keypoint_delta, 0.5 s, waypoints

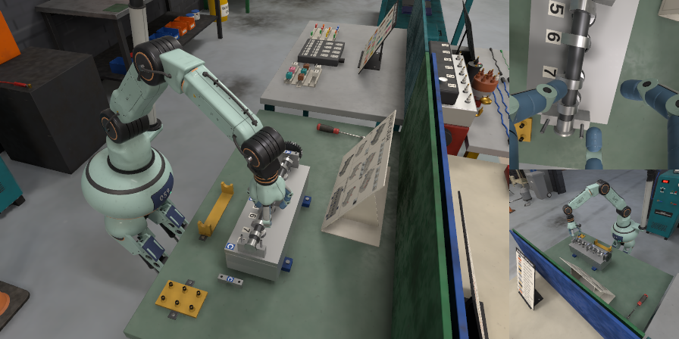R 26 716 641, 7 99 16, 80 4 -60, 59, tips 0 -38 147, 33 19 146, -33 19 146. Base. Camera 945, -1 66 75, 100 2 0

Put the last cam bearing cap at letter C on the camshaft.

R471500453479508455520491546t500500500i500500500m500500500 B500500500
